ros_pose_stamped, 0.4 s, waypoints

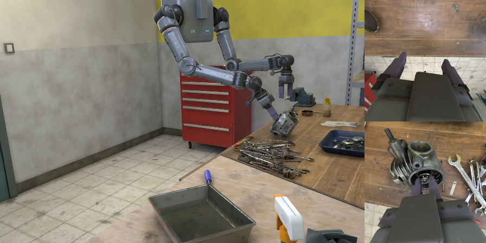R 640 -57 895, 47 27 -84, 49 -87 -1, 22. L 512 291 947, 0 0 -100, 0 -100 0, 94. Base. Camera 1503 -1610 1317, -69 69 -24, 71 70 -4
right_pose: {position: {x: 0.6400, y: -0.0574, z: 0.8951}, orientation: {x: -0.928, y: -0.242, z: -0.273, w: 0.076}}
right_gripper: {position: 0.0215}
left_pose: {position: {x: 0.5116, y: 0.2912, z: 0.9468}, orientation: {x: -1.000, y: 0.000, z: 0.000, w: 0.000}}
left_gripper: {position: 0.0940}
base: {forward: 0.0000, left: 0.0000, turn_left: 0.000}

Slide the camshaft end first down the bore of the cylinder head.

right_pose: {position: {x: 0.6427, y: -0.0572, z: 0.8945}, orientation: {x: -0.928, y: -0.242, z: -0.274, w: 0.077}}
right_gripper: {position: 0.0001}
left_pose: {position: {x: 0.5118, y: 0.2912, z: 0.9469}, orientation: {x: -1.000, y: 0.000, z: 0.000, w: 0.000}}
